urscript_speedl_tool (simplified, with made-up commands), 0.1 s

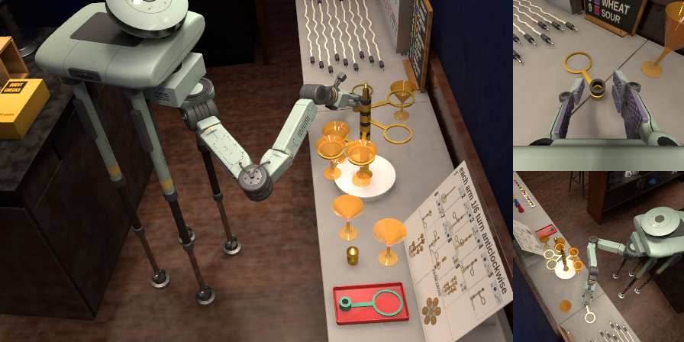R 198 1282 1625, 62 56 55, 67 0 -74, 47. Base. Camera 2209, -9 70 71, 99 12 0

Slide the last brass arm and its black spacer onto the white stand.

speedl(in_tool([-0.057, -0.010, 0.097, 0.00, 0.00, 0.00]), a=5)
rq_move(154)
set_base([0.000, 0.000, 0.00])
